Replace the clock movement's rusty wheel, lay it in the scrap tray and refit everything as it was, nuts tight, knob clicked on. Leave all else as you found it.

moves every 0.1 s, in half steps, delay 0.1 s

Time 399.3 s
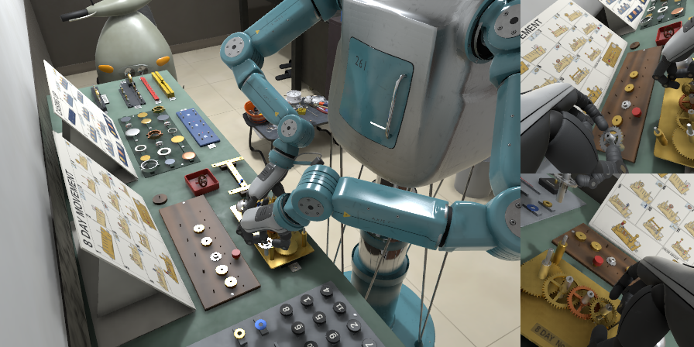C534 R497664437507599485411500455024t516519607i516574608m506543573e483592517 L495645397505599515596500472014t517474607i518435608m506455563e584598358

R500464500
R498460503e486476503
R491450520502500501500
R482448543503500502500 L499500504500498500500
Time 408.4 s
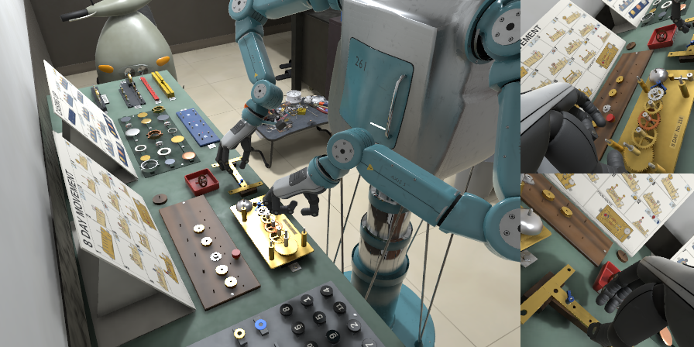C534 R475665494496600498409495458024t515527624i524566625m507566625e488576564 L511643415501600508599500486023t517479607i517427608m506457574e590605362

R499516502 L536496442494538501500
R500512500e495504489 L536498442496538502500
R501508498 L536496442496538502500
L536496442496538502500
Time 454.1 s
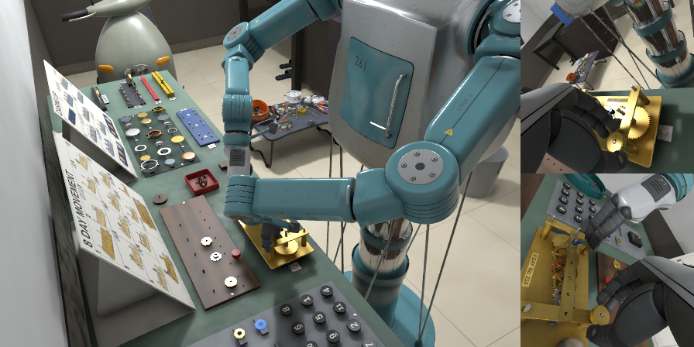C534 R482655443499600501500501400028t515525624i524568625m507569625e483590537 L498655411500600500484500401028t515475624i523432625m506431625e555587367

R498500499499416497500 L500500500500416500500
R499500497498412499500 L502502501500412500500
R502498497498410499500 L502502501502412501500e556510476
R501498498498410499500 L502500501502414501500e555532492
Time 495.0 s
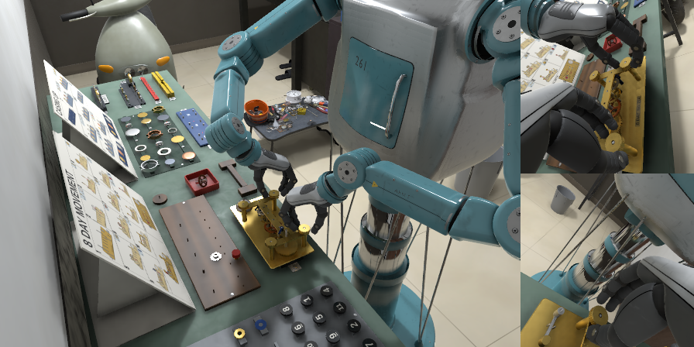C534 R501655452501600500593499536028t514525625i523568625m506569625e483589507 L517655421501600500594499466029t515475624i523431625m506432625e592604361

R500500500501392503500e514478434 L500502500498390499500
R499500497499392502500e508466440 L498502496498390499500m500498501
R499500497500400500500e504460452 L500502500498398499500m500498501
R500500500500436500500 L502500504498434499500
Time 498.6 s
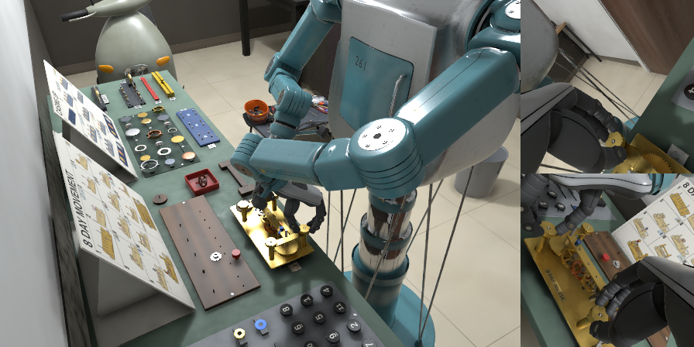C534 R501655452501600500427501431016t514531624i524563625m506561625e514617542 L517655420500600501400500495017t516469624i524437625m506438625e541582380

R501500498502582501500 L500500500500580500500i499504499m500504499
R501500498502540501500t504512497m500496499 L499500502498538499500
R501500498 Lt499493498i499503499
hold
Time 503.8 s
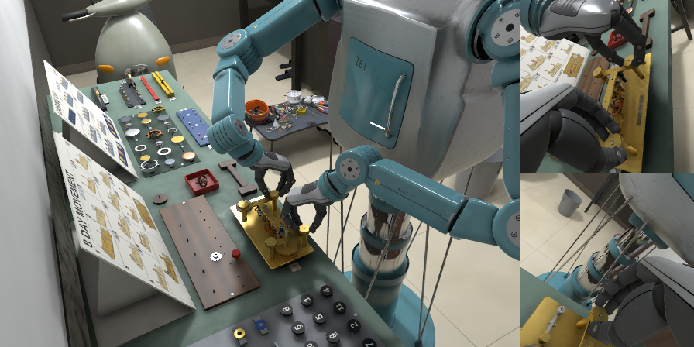C534 R501655452500600500598500522018t515530624i524562625m507563625e482588508 L517655421500600499589499454017t516470624i523438625m506437625e593606363

R500500500500602500500 L497500498503604499500
R500500500500602500500 L497500498503602499500t500490497
R500500500500604500500 L496500499501604498500
R500500500500606500500t501509498m499495498 L497500501500608500500
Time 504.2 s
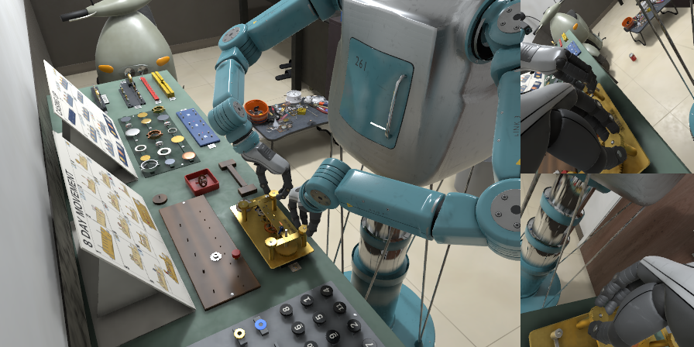C534 R501655452499600501586501449018t515530624i524562625m507563625e482590527 L517655420500600499534499406017t516470624i523438625m506437625e581593355

R500500500498606499500t501510498m499494498 L497498501502608501500
R500500500498604499500t501511497i499497499e550544569 L496498502503606499500
R500500500498604499500t501511497 L496500502501606498500
R500502500500608500500e574570534 L498500503500608500500
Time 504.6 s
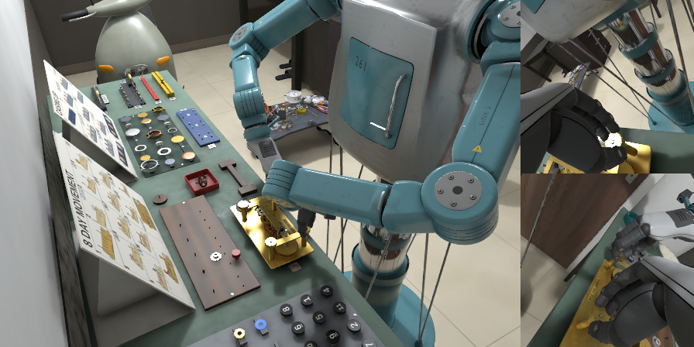C534 R501655452500600500527500404017t515530624i524562625m506563625e488594544 L517655420500600500459500409017t517470624i524438625m506437625e564591362

R500500500500610500500 L498500503500610500500t497490497
R498500499500610500500 L501500503498610499500
R498500499499610502500 L501500503498610499500
R498500499501610503500 L501500503500612500500
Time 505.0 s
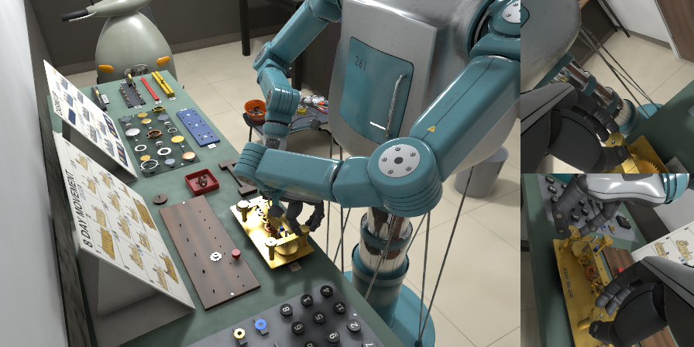C534 R501655452501600500451500413017t514530624i523562625m506563626e504609547 L517655420500600500406500465017t517470624i524437625m506438625e548589375

R498500499502612501500 L500498500500610500500e455474547
R500502500503610499500 L500498500499610502500e455456537
R500500500503582499500 L500498500497582501500t496491497m500501499
R503500499502540501500t506511497i499496499 L499498497498538499500
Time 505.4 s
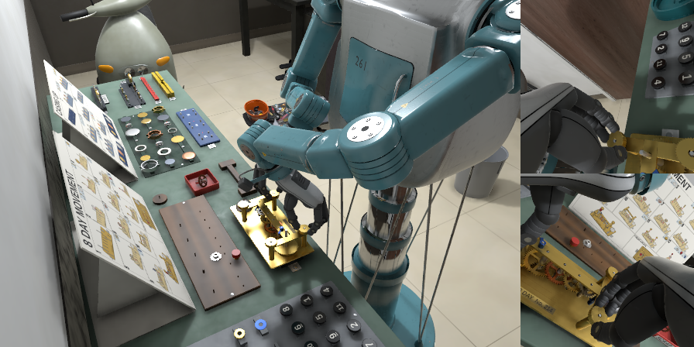C534 R501654452501600499404500472016t511531624i524562625m506561625e522623533 L517655421500600501409499541017t517469624i524436626m506439625e539583385

hold
R502502497 L499500497500502500500
R502502497503500499500 L500500500
hold
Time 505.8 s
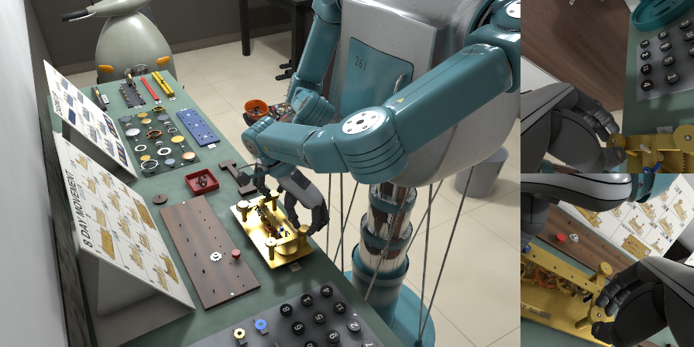C534 R501654452500600499402499482015t512531624i523562625m506561625e526624529 L517655420500600500413500549017t516470624i523438625m506437625e537581386

Rt508510498
Rt506507498i500497499m500497498 Lt497494498i500503499m500502499
R502502497501498498500t501502500i500499500m500499500 L502500501500498500500t499498500i500501500m500501500
R501502496501496498500t499500500i500501500m500501500 L502500501500496500500t500501500i500499500m500499500
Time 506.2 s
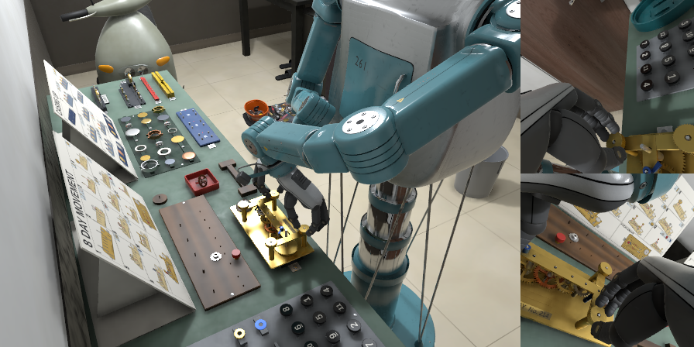C534 R501654452500600499402499482016t512531624i524562625m506561625e526625529 L517655420500600500413500549018t516470624i524438625m506437624e537581386

R502502497501494498500t500499500i500502500m500502500 L500500500500496500500t500501500i500498500m500498500
R502502497501486498500t501499500i500503500m500502500 L500502500500488500500t500502500i500498500m500498500
R501502498500456500500t501498500i500503500m500503500e462482537 L500500500500456500500t500502500i500497500m500497500
R500502500502424501500t501496500i500503500m500504500 L500500500500424500500t500503500
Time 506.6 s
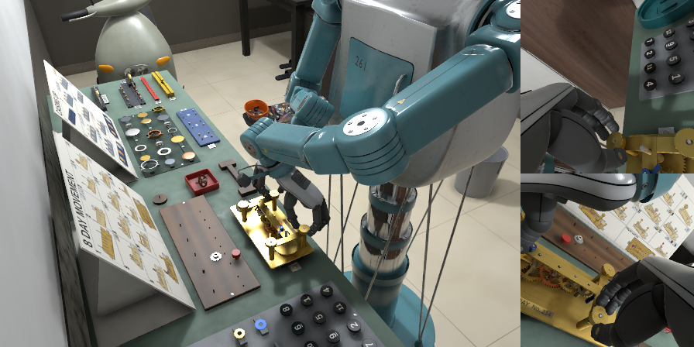C534 R501655452500600499404500473020t511529624i524565625m506563625e525624530 L517655420500600500409500541022t516472624i524436625m506435625e538582386

R499502502500408500500i500501500 L498500499500410500500t500502500i500497500m500498500
R500502500501406498500t501498500i500501500m500504500 L500500500500408500500i500497500m500498500e531512458
R502500501501406498500t502499500i500501500 L500500500500406500500t499501500
R500500500501406498500t503500500i500502500 L500500500500406500500
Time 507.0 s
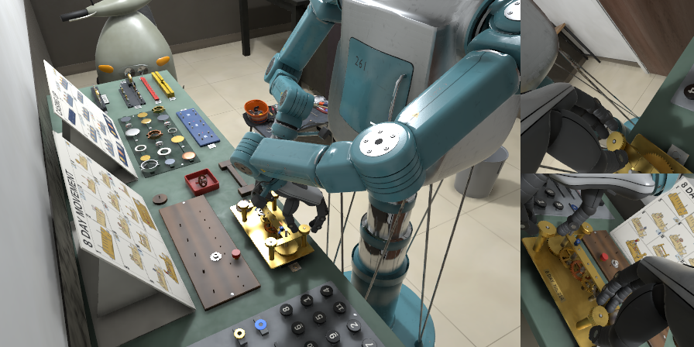C534 R501655452499600500440500420027t512526624i524567625m506568625e511616543 L517655421500600500403500477027t516474624i524432625m506432625e543585379

R500500500499406497500 L501502498500408500500m500499501
R500500500499414497500t502499500e429434507 L501500498500416500500e553508449
R497500501498448499500 L500500500500448500500
hold
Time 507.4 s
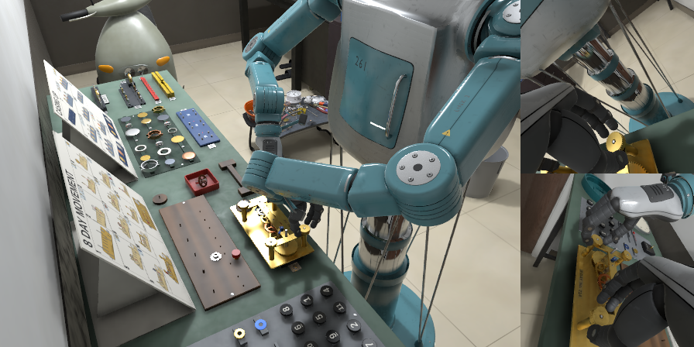C534 R501655452500600500498500400028t515525624i524568625m506569625e496602548 L517655420500600499435500424029t515475624i524431625m506431626e553588368

hold
hold
Ri500501500 L501500498i500501500m500501500
Rt500504500i500497500m500495500 L501500498502502501500t500496501i500505500m500506500
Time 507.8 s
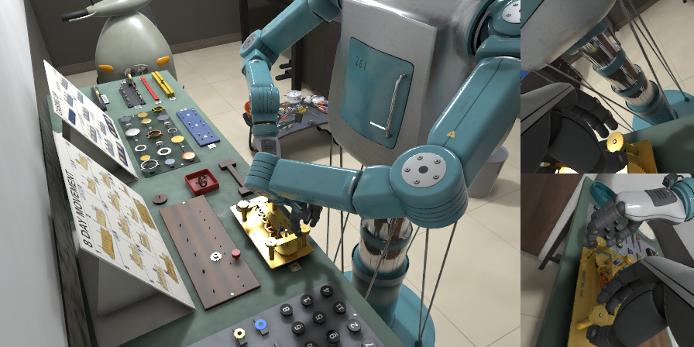C534 R501655452500600500501500400029t515525624i524568625m506569625e495601548 L517655421500600500437500422029t515475624i524431625m506431626e554588367

R500500500500502500500i500495500 L501500498500504500500
R500500500500504500500i500497500 L500500500500504500500t500496500i500505500m500506500
R500500500500504500500t500503500i500497500m500495500 L500500500500504500500t500499500m500502500
R500500500500504500500t500503500i500497500 L500500500500504500500t500494498i500502499m500502499
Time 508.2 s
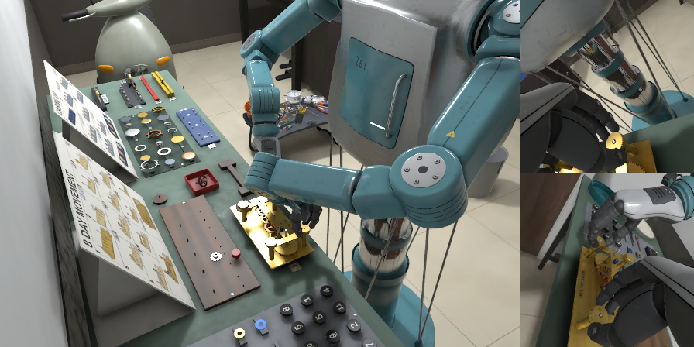C534 R501655452500600500499500400022t515528624i524565625m506564625e495601548 L517655420500600500435500424020t515472625i524436626m506437626e554587367

R500500500500510500500t500498500 L500500500500510500500t501486496i499505498m500505497
R502500501500540500500i500497500m500501499 L500500500500540500500t502481494i499507497m500508496
R502500501500572500500t501508498i500499499m500496498 L500500500500572500500i499508498
R502500501500590500500t501516496i499496498m500492497 L502498501500590500500i499509497
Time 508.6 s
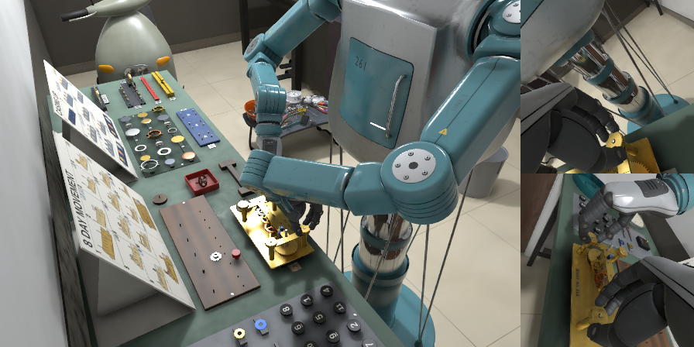C534 R501655452500600500479500402021t515527624i524562625m506563625e498603548 L517655420500600500421500438017t516469624i524437625m506439624e552587370

R499500502502594501500t502521494i498493498m500489496 L503498499500594500500t499482494i498510497m500507497e450480551
R500500500502594501500i498491497 L502498497498594499500t497482494i498511497
R501500498501592503500m499490496 L502498497497592501500t495482494
R501500498501592503500t505518495e567546428 L502498497497592501500t494482494
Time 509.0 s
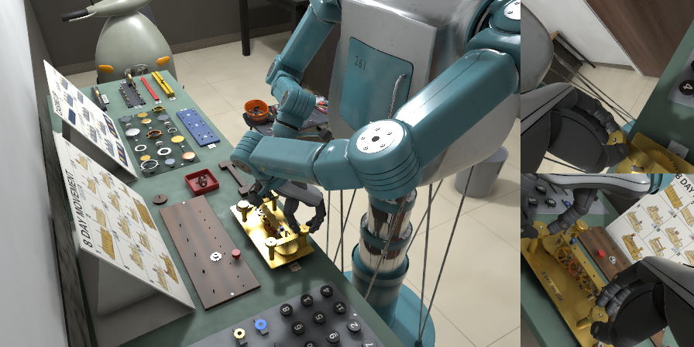C534 R501655452501600500423500436016t512531623i523562624m507562625e512617542 L517655421500600501400500501015t521468624i524437625m506441624e542584380

R501500498502588501500i499492498 L502498494500588500500t493482494
R500500500502556501500t508518494m499489495 L500498493500556500500
R500500500500522500500 L500498493498522499500
Lt491482493m501504498
